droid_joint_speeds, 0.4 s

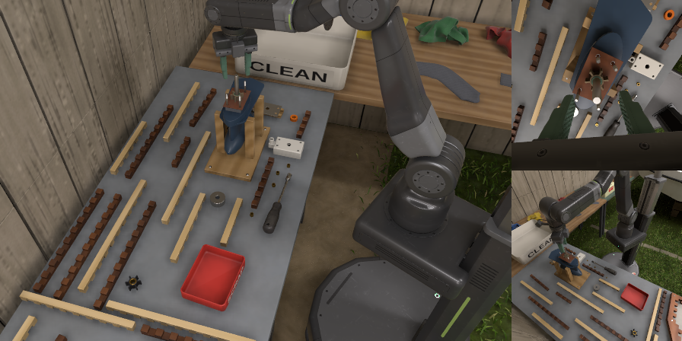R joints -12 38 62 0 80 49, 633 60 311, 0 0 -100, -59 -81 0, 53. Torso joints 439. Base. Camera -104 866 1115, 43 -52 -74, -77 -64 0

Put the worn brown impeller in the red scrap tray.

[0.00, 0.11, 0.19, 0.00, -0.30, 0.00, 0.52, 0.000, 0.000, 0.000, 0.000]
